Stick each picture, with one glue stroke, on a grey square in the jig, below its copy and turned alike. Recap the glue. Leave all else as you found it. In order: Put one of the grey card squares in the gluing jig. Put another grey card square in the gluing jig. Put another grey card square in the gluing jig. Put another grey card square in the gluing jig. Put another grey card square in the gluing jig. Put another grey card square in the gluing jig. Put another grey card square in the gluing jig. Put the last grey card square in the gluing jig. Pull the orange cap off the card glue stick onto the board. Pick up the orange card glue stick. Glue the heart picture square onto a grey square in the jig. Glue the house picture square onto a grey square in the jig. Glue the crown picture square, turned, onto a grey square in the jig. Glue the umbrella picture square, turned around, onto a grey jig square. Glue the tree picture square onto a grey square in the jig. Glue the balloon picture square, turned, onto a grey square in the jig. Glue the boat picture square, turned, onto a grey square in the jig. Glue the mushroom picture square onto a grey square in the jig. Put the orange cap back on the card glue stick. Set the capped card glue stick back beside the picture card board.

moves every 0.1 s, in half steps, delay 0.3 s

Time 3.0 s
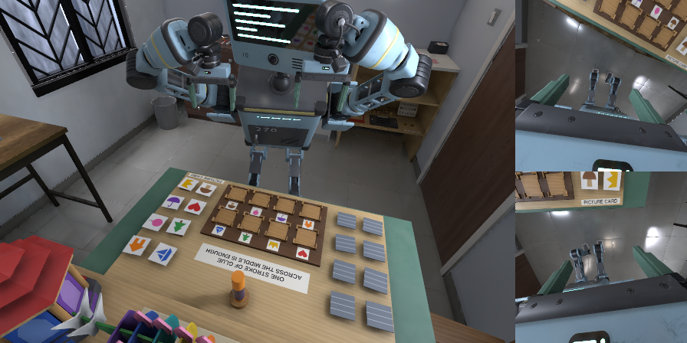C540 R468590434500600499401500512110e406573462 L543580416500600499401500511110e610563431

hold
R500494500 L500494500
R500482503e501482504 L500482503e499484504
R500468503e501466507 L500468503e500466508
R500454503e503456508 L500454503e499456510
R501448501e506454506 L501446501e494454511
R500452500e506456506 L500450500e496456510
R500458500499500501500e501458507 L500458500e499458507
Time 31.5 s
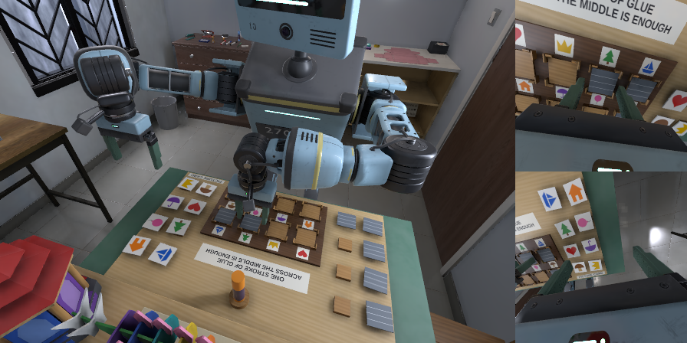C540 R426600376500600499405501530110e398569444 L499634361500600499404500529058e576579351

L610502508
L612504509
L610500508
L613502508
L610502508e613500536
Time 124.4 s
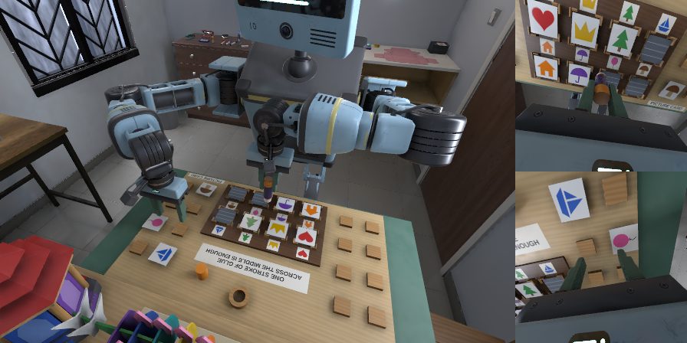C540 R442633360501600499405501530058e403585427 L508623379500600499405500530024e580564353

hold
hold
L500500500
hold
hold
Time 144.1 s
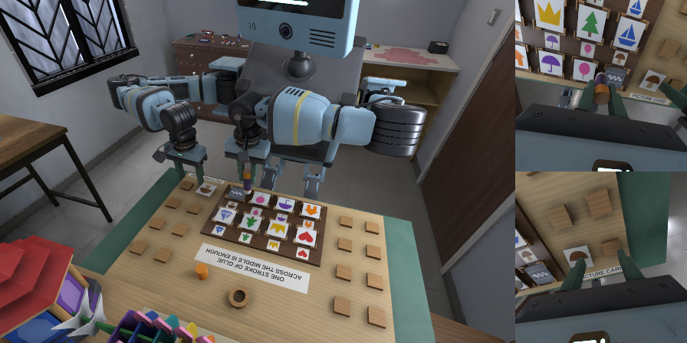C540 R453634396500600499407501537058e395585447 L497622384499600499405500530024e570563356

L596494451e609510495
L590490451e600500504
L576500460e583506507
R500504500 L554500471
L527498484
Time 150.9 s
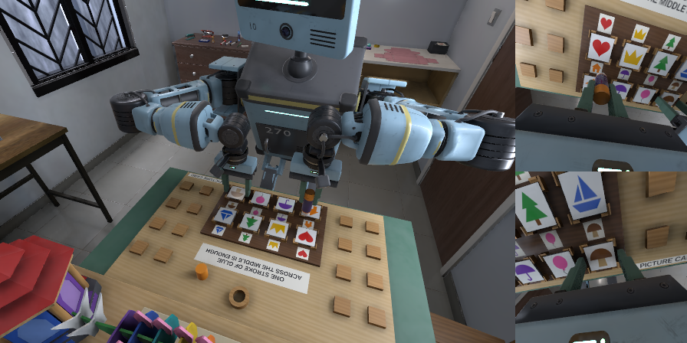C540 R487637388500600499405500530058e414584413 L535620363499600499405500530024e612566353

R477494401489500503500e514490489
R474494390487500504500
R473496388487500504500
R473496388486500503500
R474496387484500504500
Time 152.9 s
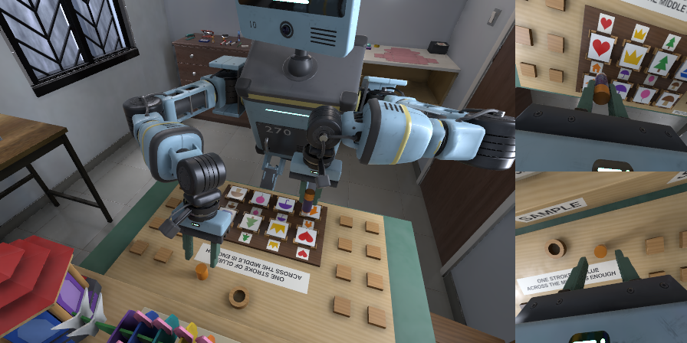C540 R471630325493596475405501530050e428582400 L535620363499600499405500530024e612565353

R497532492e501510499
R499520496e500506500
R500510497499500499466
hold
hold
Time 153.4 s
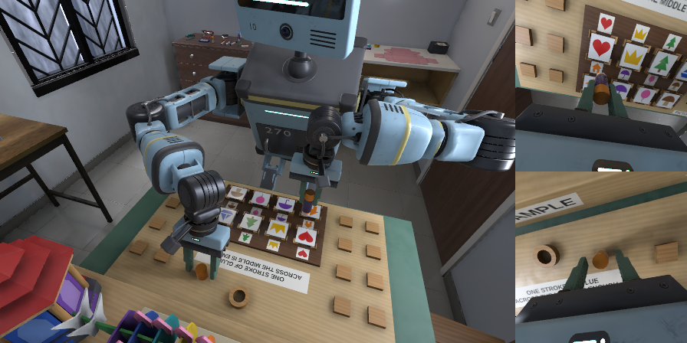C540 R471639323493596475405501531050e429586399 L535620363499600499405500530024e612566353

hold
R500498500
R500492500 L500492500
R500484500 L500484500
R501470501 L499468499500500503500
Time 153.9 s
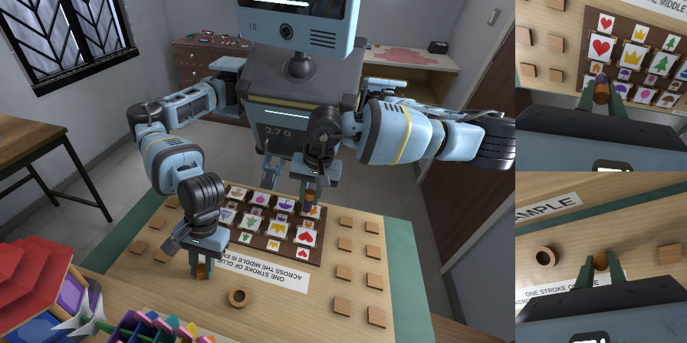C540 R471640323493596474405501531025e429586399 L535620363499600499405500530024e612566353

R501460504500500497500 L494458497500500508500
R507452513500504483500 L489456492504502524500
R516450524501508467500 L479460487509504540500
R521448532500512455500 L474462483510504549500e559530511
R524444538498514448500 L472462483512504554500e562534514
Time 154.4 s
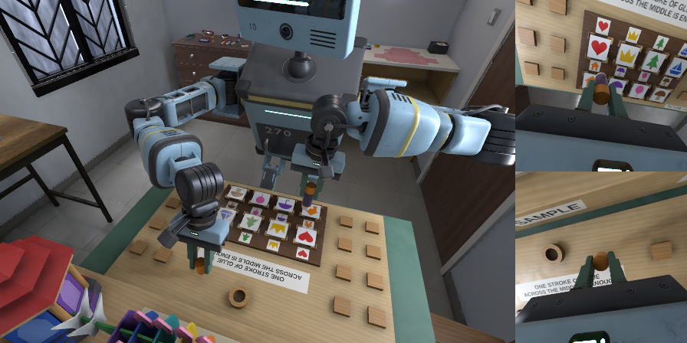C540 R471633324495596474405504531025e429584400 L534613363494600499405495530024e613564353

R526440539500514446500 L472460483510506555500
R526436539500512446500 L473460482510506555500
R524436538498512445500 L474458480510504555500
R524436538500514443500 L474456480512504557500
R524436538501514445500 L474456483512506557500
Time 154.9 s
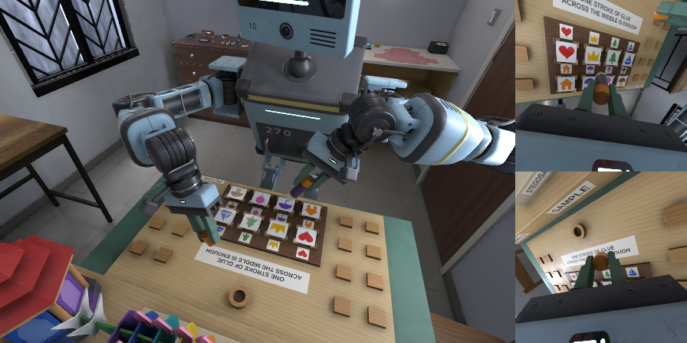C540 R477617333533590471419543540025e417585409 L527602359450586511419450532024e628572356

R523434537500514446500 L477456483510506555500
R521432538498514445500 L479454482512504554500
R521432538498514445500e468524552 L479452482512504554500e507554507
R519432538498512445500 L479454482510504555500e499562504
R517432537500512446500 L482456482509504551500e490566501
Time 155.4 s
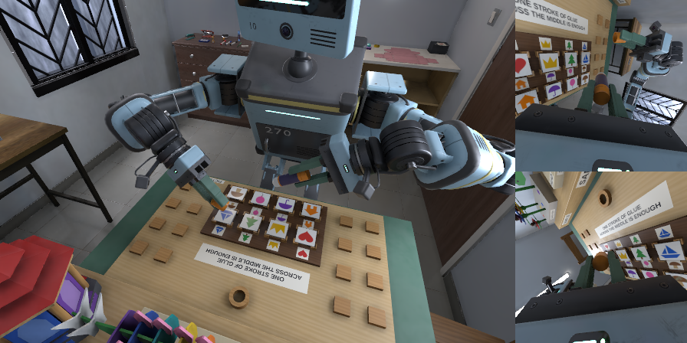C540 R484600343569563463456576548025e406592422 L520590354416549522457414527024e638587359

R516436535500512449500 L482464485509504542500e476562496
R514444531498512456500 L479472493507504532500e475550494
R510460521498508467500 L472484503503502520500
R507474513500504480500 L468492507501500510500
R503490506500502492500 L472498506
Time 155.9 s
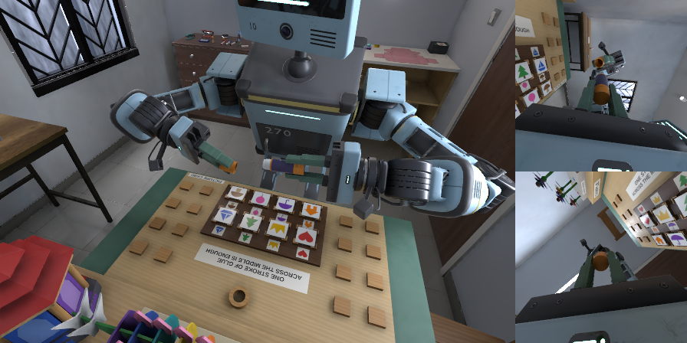C540 R488582353585524453503587549025e400598436 L515579349404506528499402518024e636603360

R501498501 L480502506
R501500499 L489500503
hold
L500500500
hold
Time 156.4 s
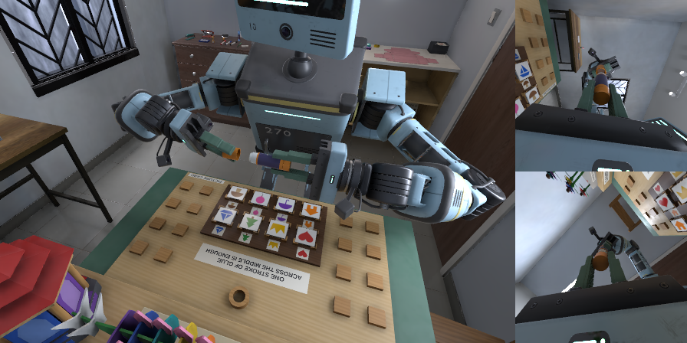C540 R490577356586512450516587548025e398600439 L509578351404499529506402517024e630607357

hold
R506500497
R511500497
R520500494500498500500
R524500493
R525500491
R524500493
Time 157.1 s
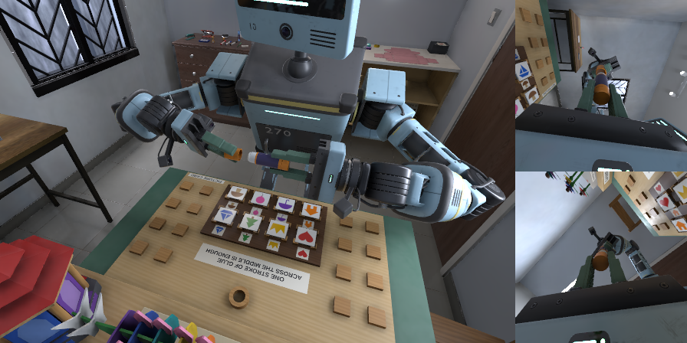C540 R491577355586513450515587548025e399600438 L508577351404499529506402517024e630607357

R518500496
R510500499
hold
R503500500
hold
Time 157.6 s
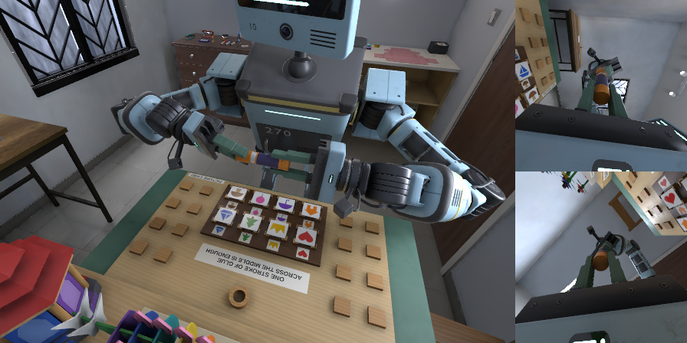C540 R497577353586513450515587548025e401599433 L508577351404499529506402517024e630607357

R500500500
hold
R504500499
R513500496
R524500493
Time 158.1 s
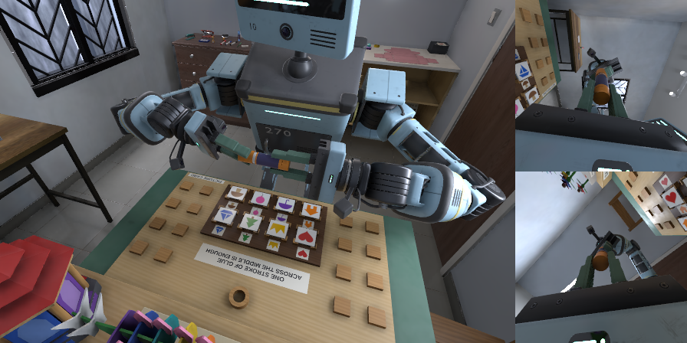C540 R498577353586513450515587548025e401599433 L508577351404499529506402517024e630607357

R530500493e508486480
R531500494
R528502497
R525502497
hold
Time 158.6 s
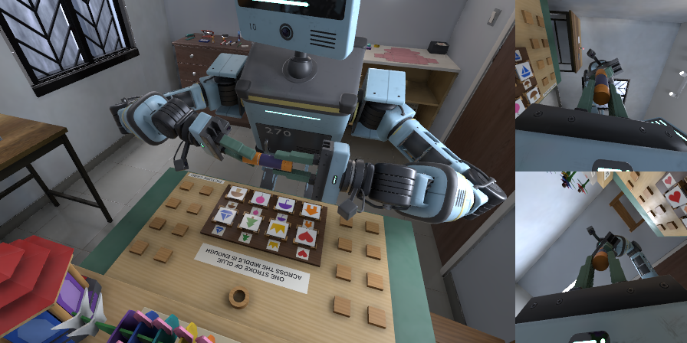C540 R501577351585513449515587548025e402597431 L510577350404499528506402517024e631607358

hold
hold
R514502503
R506502503
R494502506
R484502507
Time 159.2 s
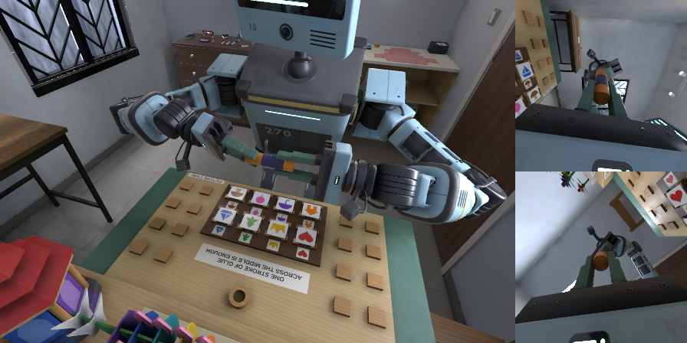C540 R501577351585513450515587548025e402597430 L511577350404499528506402517024e631607358

R486500506
R490500504
hold
hold
hold
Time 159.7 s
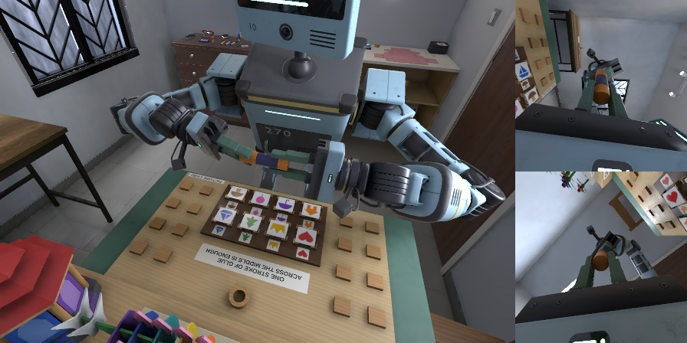C540 R499577353586512450515587548025e401598432 L508578351404499528506402517024e630607357

R500500500
R503500497 L504500499500502500522
hold
R501500501
hold
R500498500 L500500500
L511500497
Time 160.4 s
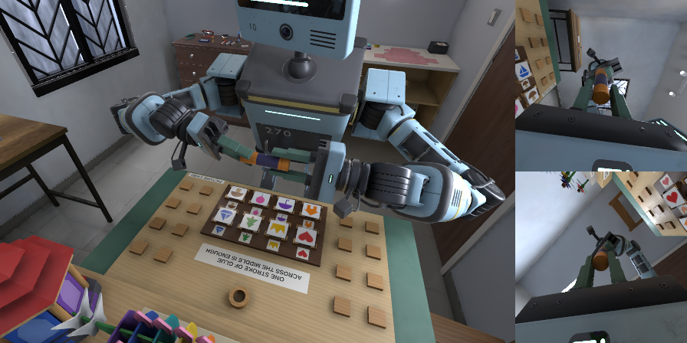C540 R499577352586513450515587548025e401598432 L508578351404499529506402517040e629607357

L524500493
L551500486
R500500500 L573500480e550502529
R493502501 L588500477e553508535
R489504500500498503500 L590500477e545518537
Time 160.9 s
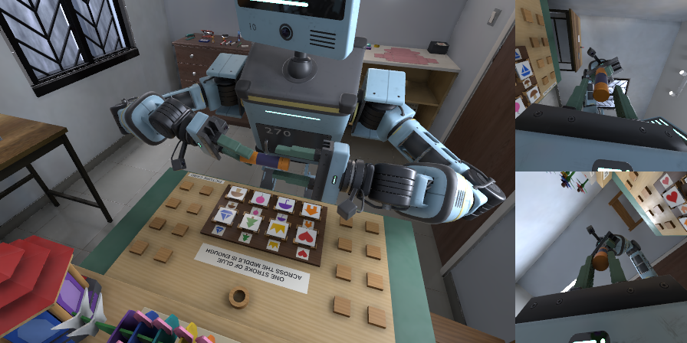C540 R499577352586513450515587548025e401598432 L511577350404499529506402517046e631607358

R490516487500496517500 L588502477e536526535
R494530472500492534500 L588500474e530526532
R498544459500488545500 L589500473e526526531
R500550452500488551500 L586500476e519526527
R500550449500488554500 L576500480e514520523
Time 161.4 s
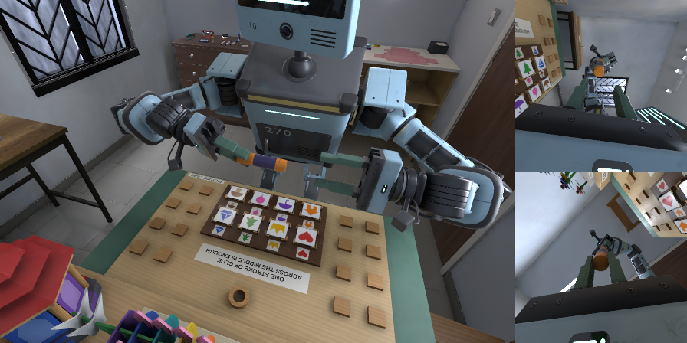C540 R497579352586517452510587548025e401598432 L533577344404499529506402517046e644611367

R500552449502488555500 L562502483e507518516
R498550448502486555500 L540500488e503512508
R497550449500486557500 L517500494e500506503
R494548449499488555500
R494546449500488554500
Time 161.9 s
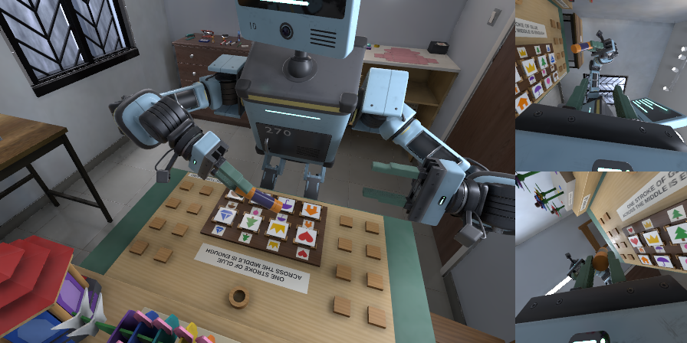C540 R497591339574555462465580548025e410589416 L554578337404499529506402517046e649617374

R494546449500486554500
R495544448500486554500
R494544446500488554500
R493542448500488554500
R493536453499488550500
